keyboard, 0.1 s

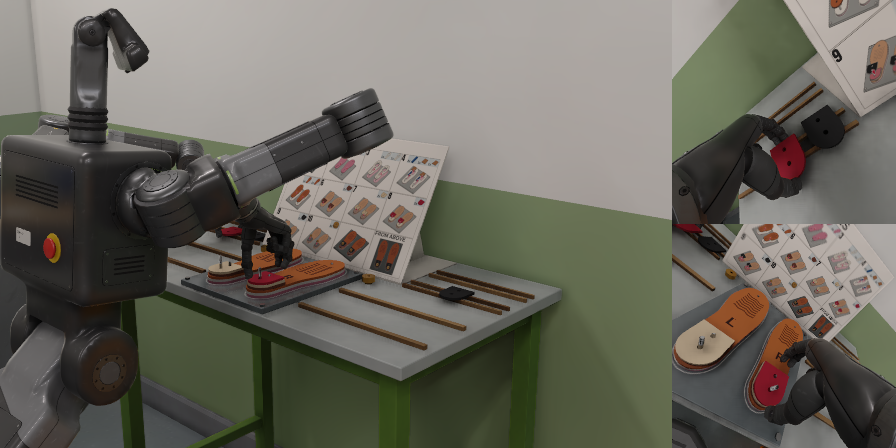R -144 515 1593, 2 100 0, 68 -1 74, 71, tips 15 4 124, 24 90 125, 6 89 125, -10 42 59, -21 40 54. L -270 564 2054, 0 100 0, -70 0 -72, 59, tips 15 -9 125, 24 -83 126, 7 -83 125, -10 -40 62, -21 -39 56. Base. Camera 582, 0 26 97, 100 1 0

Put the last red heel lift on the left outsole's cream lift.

R> d19 r4 s1 L> r5 x15 ring 0 0 -2
